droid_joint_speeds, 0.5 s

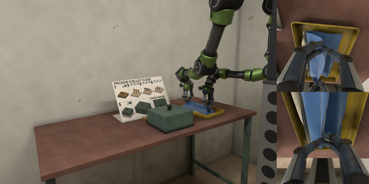R joints -22 -9 101 39 -79 106, 381 -26 71, 1 1 -100, 5 -100 -1, 0, tips 0 -6 143, 12 7 145, -12 7 145. L joints -20 22 62 39 -72 103, 568 -26 71, 0 0 -100, 2 -100 0, 0, tips 0 7 143, 12 -7 145, -12 -7 145. Torso joints 804. Base. Camera -560 1106 474, 84 -50 -20, -52 -85 -4

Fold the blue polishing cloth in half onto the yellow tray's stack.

[0.04, -0.02, 0.01, 0.01, -0.02, -0.04, 1.00, 0.000, 0.000, 0.000, 0.000, 0.000, 0.000, 0.000, 0.000, 0.000, -0.03, 0.03, -0.05, 0.00, 0.04, 0.01, 1.00, 0.000, 0.000, 0.000, 0.000, 0.000, 0.000, 0.000, 0.000, 0.000, 0.000, 0.000, 0.000, 0.000]
